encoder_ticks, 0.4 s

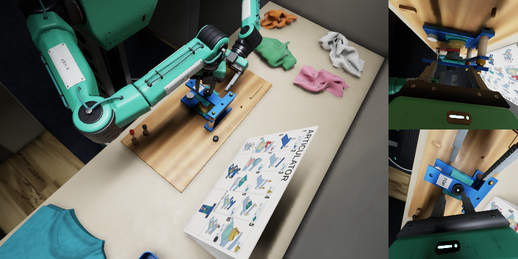R joints 84 21 -78 103 86 -101 134, 530 -17 955, 0 1 -100, 79 61 0, 40. L joints 66 51 -76 111 119 -42 -53, 535 67 927, 1 -88 -47, 100 1 0, 80. Torso joints 569. Base. Camera 805 -487 1612, -26 42 -87, 77 63 7
3002,2287,1165,3220,3031,902,3569,40,2801,2634,1181,3308,3403,1575,1445,80,569,0,0,2048

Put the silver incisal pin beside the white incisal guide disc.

2983,2441,1184,3355,3050,897,3383,40,2956,2690,1088,3358,3326,1488,1803,80,569,0,0,2048
